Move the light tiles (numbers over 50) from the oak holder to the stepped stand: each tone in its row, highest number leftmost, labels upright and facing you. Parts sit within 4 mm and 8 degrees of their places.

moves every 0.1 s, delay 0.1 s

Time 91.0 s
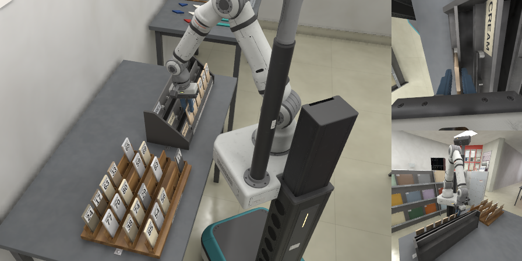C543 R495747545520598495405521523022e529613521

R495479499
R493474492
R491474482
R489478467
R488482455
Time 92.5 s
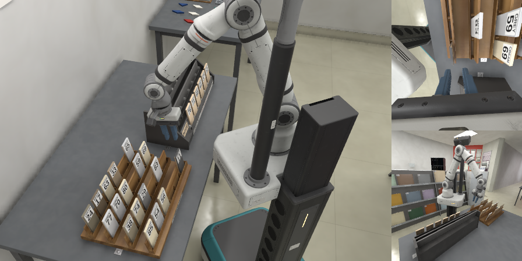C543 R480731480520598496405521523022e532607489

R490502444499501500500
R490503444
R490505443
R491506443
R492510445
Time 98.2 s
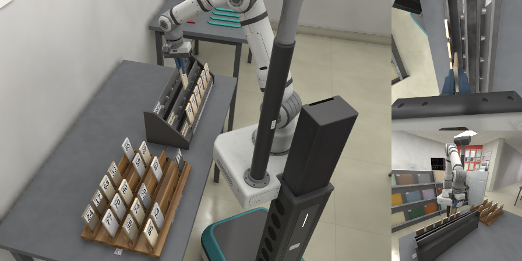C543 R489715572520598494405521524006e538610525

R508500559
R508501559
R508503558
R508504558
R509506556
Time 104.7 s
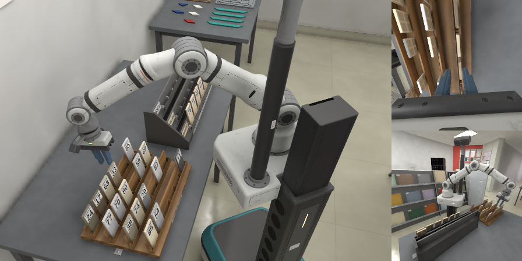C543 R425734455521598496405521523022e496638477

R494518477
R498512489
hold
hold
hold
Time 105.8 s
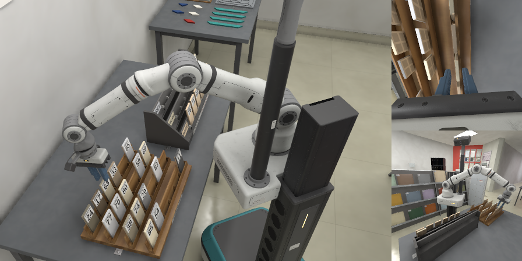C543 R423743446520598495405521523022e492646471

R503515500
R502509500500500500478
R501504500
R501502500
hold
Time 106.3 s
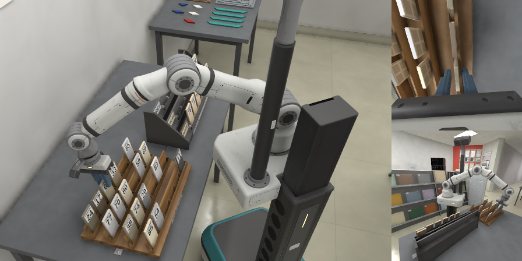C543 R425750446521598495405521523013e491648470

hold
hold
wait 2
R498489500
R496475501
R494459502
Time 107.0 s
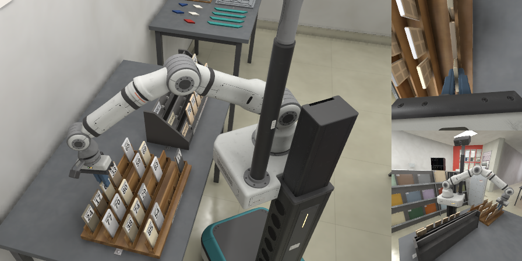C543 R424748446521598495405521523006e492647471

R493450503
R493446505
R495448510
R501453521
R507461532
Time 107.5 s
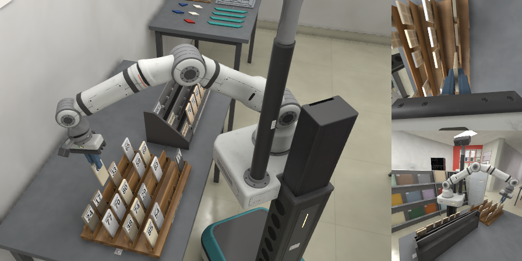C543 R421725449520598495405521523006e496641473

R514471542
R518479548
R521487552
R522492553
R523495554
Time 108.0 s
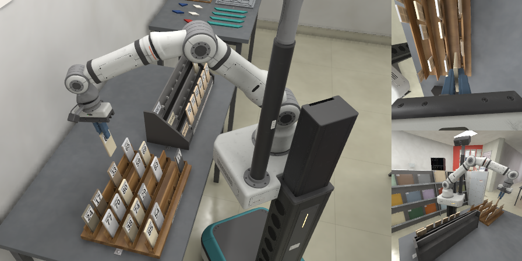C543 R429711473520598495405521523006e507625487

R523496553
R523497553
R523497553
R524497553
R524498553
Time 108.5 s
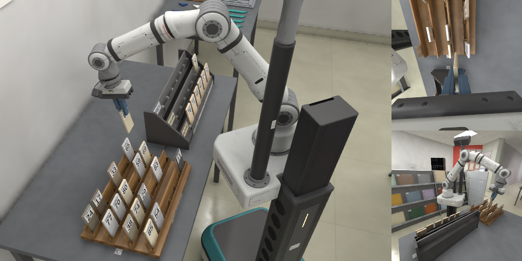C543 R441709500520598495405521523006e516617498

R523499553
R523499553
R523500553
R524500553
R524500553
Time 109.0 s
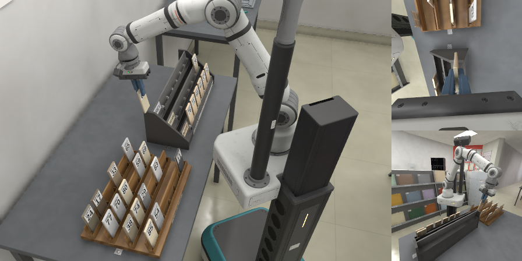C543 R452709525520598495405521523006e522613507

R525501552
R524502552
R524502553
R524503553
R524503553
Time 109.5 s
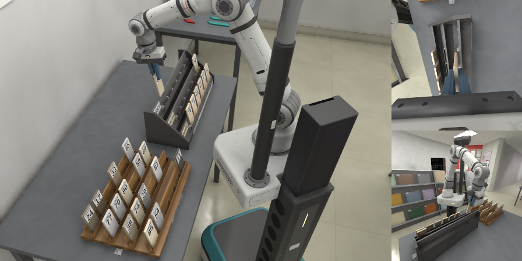C543 R465710552520598495405521523006e528613517

R524503552
R524503552
R525505552
R525506552
R525507552
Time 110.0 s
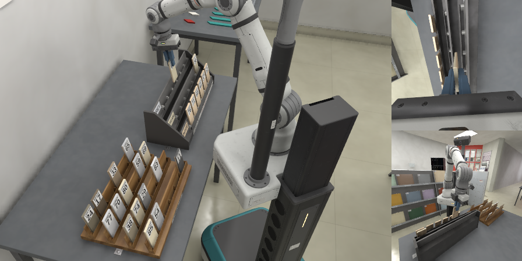C543 R477712579520598495405521523006e531615530

R525508551
R526511549
R524514545
R519516534
R514517522
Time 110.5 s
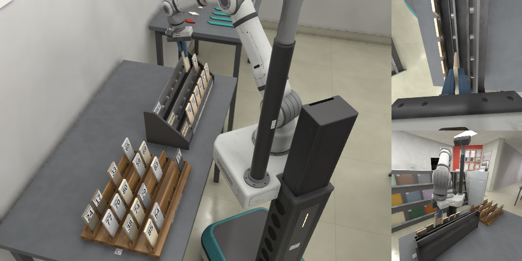C543 R490717605520598495405521523006e534622544

R507511510
hold
hold
hold
R501500499
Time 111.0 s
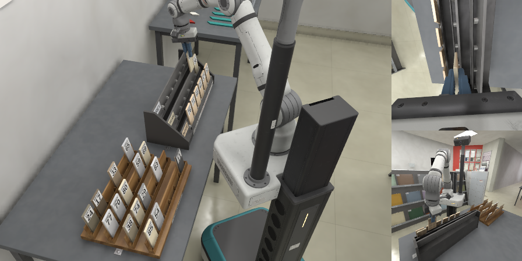C543 R494722611520598495405521523006e534625548

R501501499
R502509499
R503518499
R505526498
R505528498
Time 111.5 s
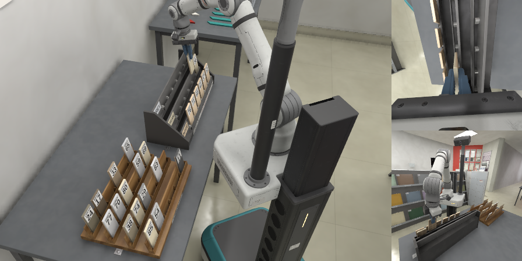C543 R495725611520598495405521523006e534626549

R504524499
R503519499
R502513499
R502508499
R500503500
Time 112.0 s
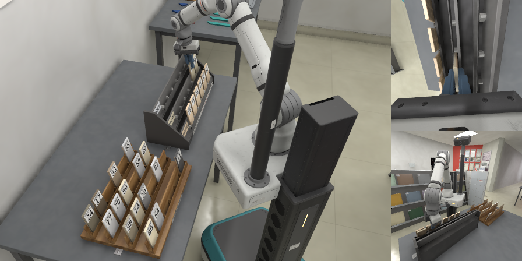C543 R497737610520598495405521523006e532629551

R500501500
hold
hold
R500500500500500500516
R500499500
R499498500
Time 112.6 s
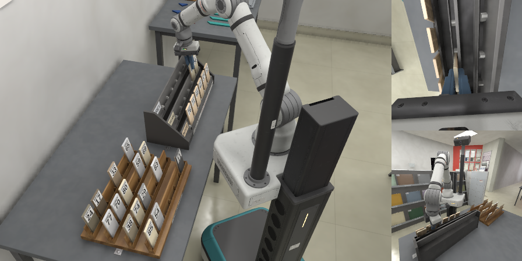C543 R497738610520598495405521523007e532629552

R499494500
R497486500
R495477498
R490471490
R486470479
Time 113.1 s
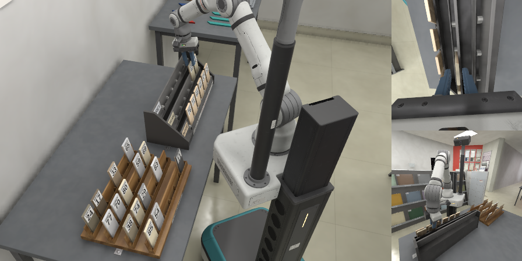C543 R494729609520598495405521523022e533626548

R481474465
R478480454
R477487447
R478493445
R479498444
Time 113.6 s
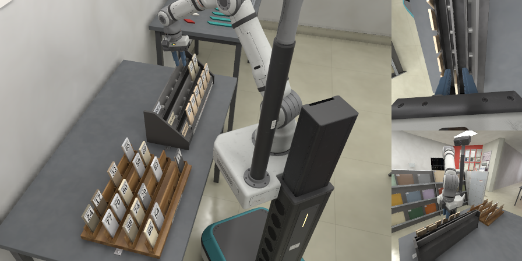C543 R483720586520598496405521523022e531617534

R479501444
R479503444
R479503444
R480503444
R480503444
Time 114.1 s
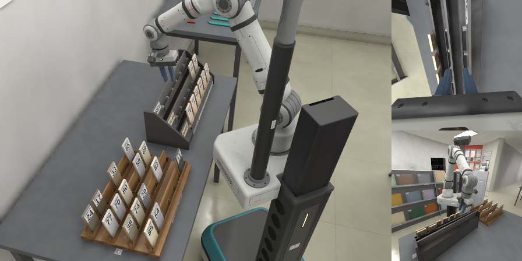C543 R474721560521598496405521523022e529614523

R480504444
R480505444
R480506444
R480507444
R480508444
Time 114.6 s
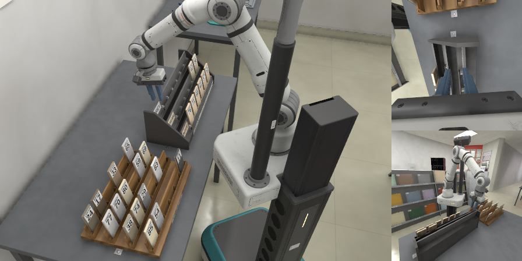C543 R463724531521598496405521523022e524613511

R481509444
R482511445
R482514445
R484518447
R487522452
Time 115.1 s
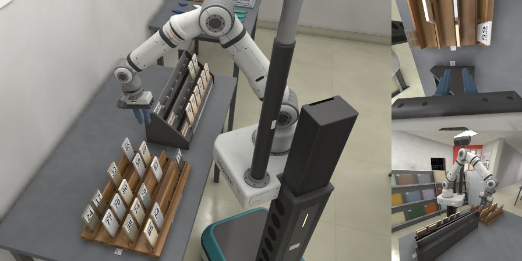C543 R454730502521598496405521523022e517616499

R492525465
R497524479
R500515491
hold
R501500500
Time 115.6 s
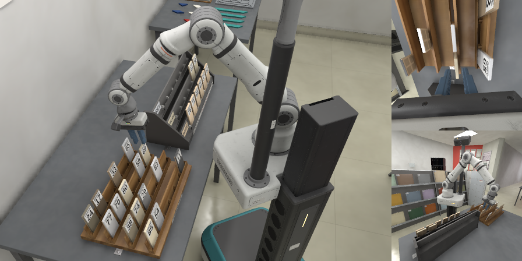C543 R451740489521598495405521523022e509622492

hold
hold
hold
R502508500
R504517499
R504522499
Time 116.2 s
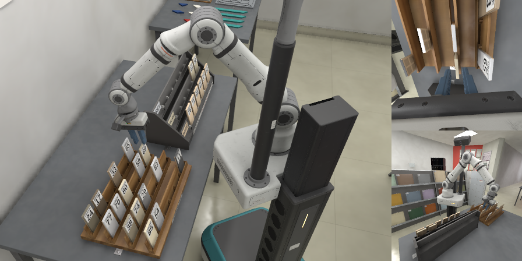C543 R451741489520598495405521523022e509622492

R504521499
R504515499
R503509499500500501478
R501504499
R500502500
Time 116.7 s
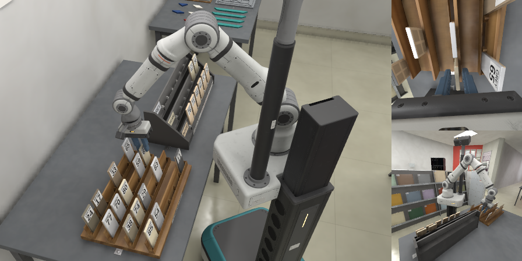C543 R453750488520598495405521523022e506626492

hold
hold
hold
hold
hold
R498488500
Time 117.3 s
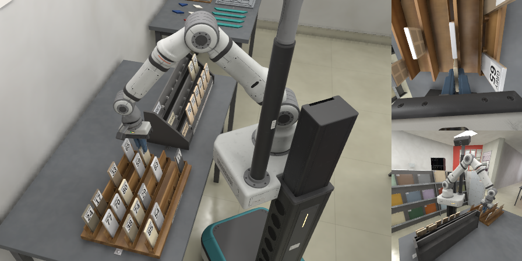C543 R453750488520598495405520523006e506626492

R496474501
R495459504
R495451508
R497448516
R501449525500500499500
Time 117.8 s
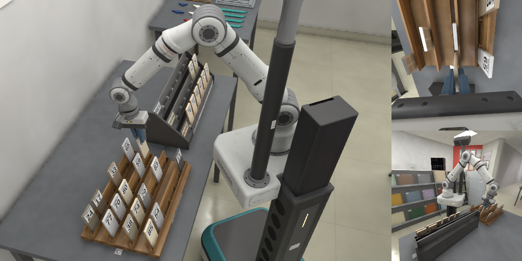C543 R451733491519598495405520523006e514618494

R505453534
R508458541
R511465545
R514472548
R516480552
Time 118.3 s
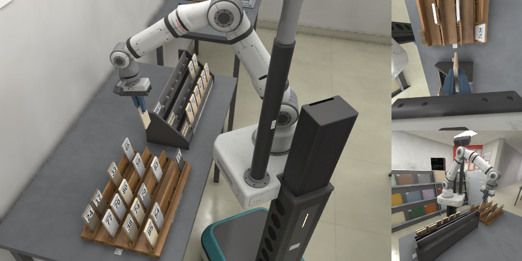C543 R455711510520598495405521523006e525611502

R518488554
R520495555
R522500554
R522503554
R522504554
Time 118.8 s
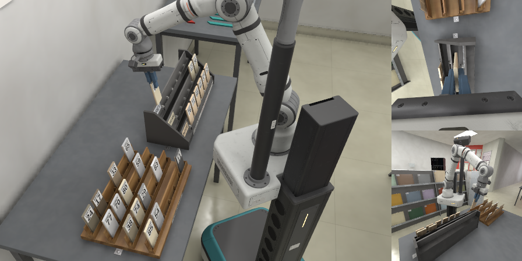C543 R464707535520598495405521523006e530609510

R522505554
R522505554
R522506554
R522507554
R523509553
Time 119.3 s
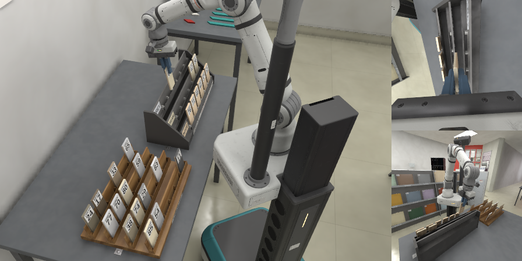C543 R475710563520598495405521523006e533611521

R523511552
R523513551
R522516547
R518519535
R513519521
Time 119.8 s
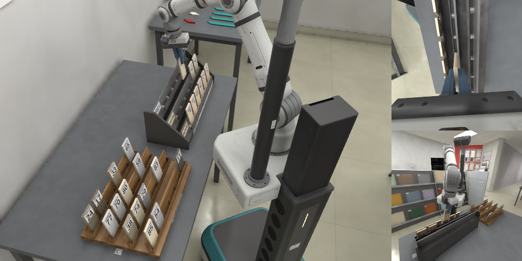C543 R487716590520598495405521523006e534616535

R506512508
R502504502
hold
hold
hold
R501509499
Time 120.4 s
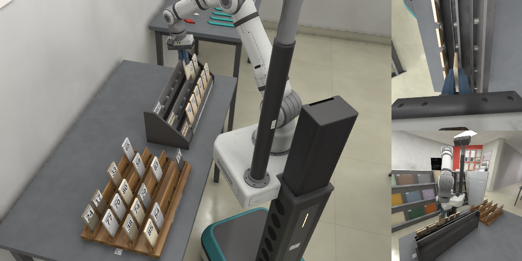C543 R490722595520598495405521523006e534619539

R503520498
R505528498
R505528499
R504524499501500500500
R503519499
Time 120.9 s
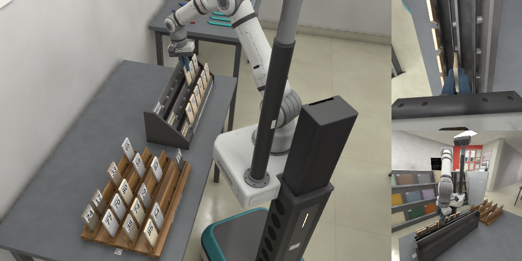C543 R492731595520598495405521523006e532621541

R501512499
R501508499
R501504500
hold
hold
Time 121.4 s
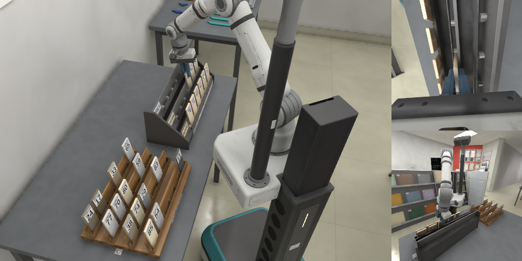C543 R493738594520598496405520523006e531623543

R500500500500500500516
R500499500
R500497500
R499494500
R497486500
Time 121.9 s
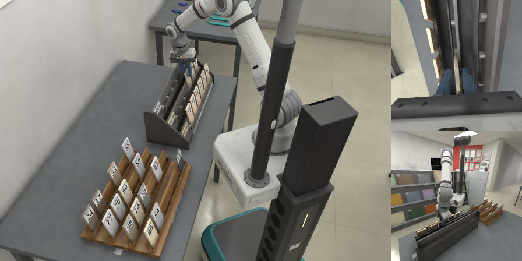C543 R493737595520598496405520524022e531623543

R495478499
R492474491
R490475480
R487479464
R486484452
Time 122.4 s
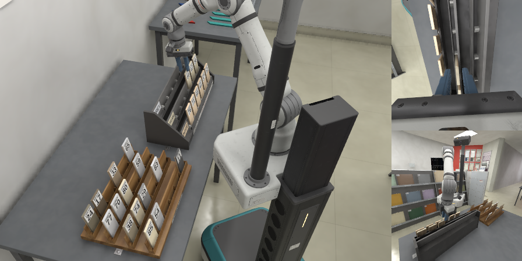C543 R489726589520598496405520523022e532619538

R485490445
R486494444
R486497443
R487499443
R487501443
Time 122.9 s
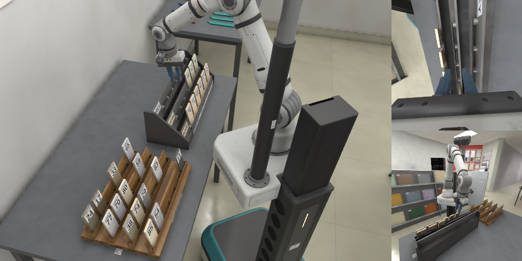C543 R481722561520598496405521523022e533612523

R487502443
R487503443
R488504443499500500500
R488504443
R488505443
